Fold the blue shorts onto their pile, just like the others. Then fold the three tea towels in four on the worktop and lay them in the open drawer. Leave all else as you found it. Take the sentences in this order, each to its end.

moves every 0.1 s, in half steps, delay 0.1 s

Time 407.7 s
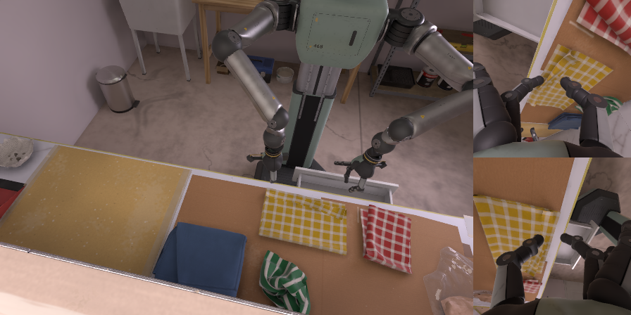C553 R538746413505600499490501599027t500477645i523602629m500521646r477598633e494633463 L614748406477597488518492402027t500523645i523399630m500479646r477397629e698655435

R502474470498478501500e519500488 L477476513497474497500
R503478466498478501500 L472480512495476497500
R502482464498478501500 L470482513495476497500
R502488464498480501500 L470486513496478499500
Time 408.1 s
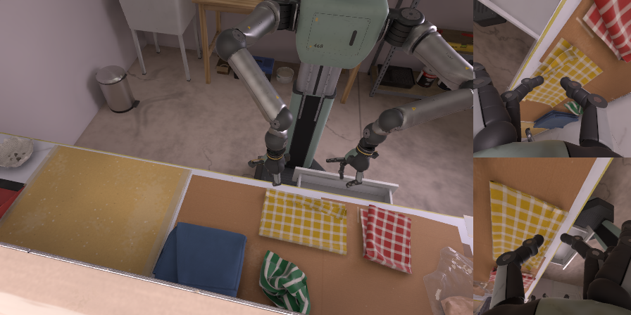C553 R538740406505600499473502596027t500477645i523602629m500521646r477598633e498631461 L609743408482597481536488407027t500523645i523399630m500479646r477397629e693654432

R503492468500484500500 L474490510496482499500
R503494474500488500500 L479494508498486499500
R503496482498492501500 L485496506499490498500
R502498493 L493498504
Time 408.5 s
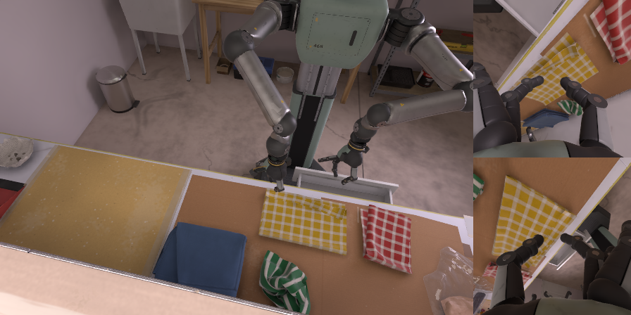C553 R539739399505600500462502593027t500477645i523602629m500521646r477598633e504630458 L604742409486596477547486413027t500523645i523399630m500479646r477397629e686654429

L497498503
R499498502500500500500
hold
hold
hold
